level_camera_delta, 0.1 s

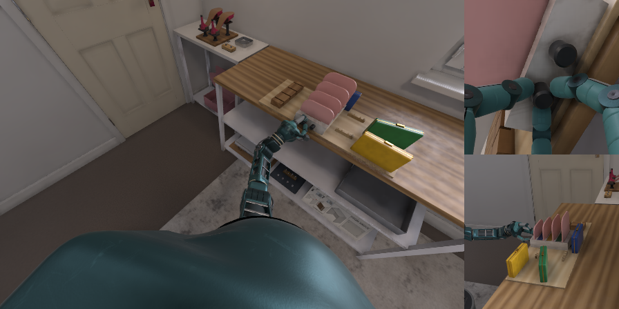R 326 560 559, 78 14 61, -17 99 -1, 19, tips 0 -17 150, 16 9 151, -16 9 151. Base. Camera 1355, 0 83 56, 100 0 0

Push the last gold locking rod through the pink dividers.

R492499494500500500501t500499500i500500500m499501500 B500500500
